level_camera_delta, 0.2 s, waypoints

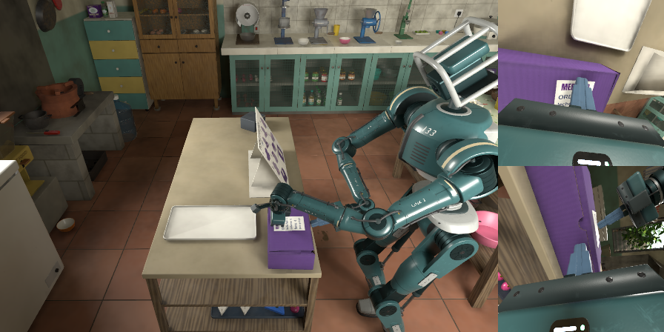R 237 912 965, -96 25 -13, -25 -97 0, 0. L 83 882 948, -7 92 38, 4 -38 92, 0. Base. Camera 980, -1 55 83, 100 1 0

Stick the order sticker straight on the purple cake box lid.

R493503501500500500500 L511504498499500500500 B500500500
